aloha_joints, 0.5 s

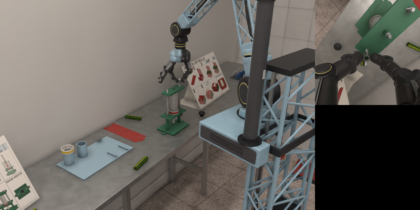R joints 24 19 21 117 -8 45 -51, 609 -58 1067, 0 1 -100, 60 80 1, 11, tips 0 -20 176, 30 107 170, 0 15 178, -30 107 170. Torso joints 535. Base. Camera -696 1162 1729, 70 -57 -42, -64 -77 -1
[0.417, 0.328, 0.359, 2.042, -0.147, 0.793, -0.895, 0.08, 0.000, -0.020, 0.176, 0.030, 0.107, 0.170, 0.000, 0.015, 0.178, -0.030, 0.107, 0.170, 0.535, 0.000, 0.000, 0.000]

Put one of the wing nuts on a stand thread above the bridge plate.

[0.412, 0.346, 0.354, 2.051, -0.156, 0.767, -0.887, 0.00, 0.000, -0.016, 0.175, 0.030, 0.106, 0.170, 0.000, 0.009, 0.176, -0.030, 0.107, 0.170, 0.535, 0.000, 0.000, 0.000]
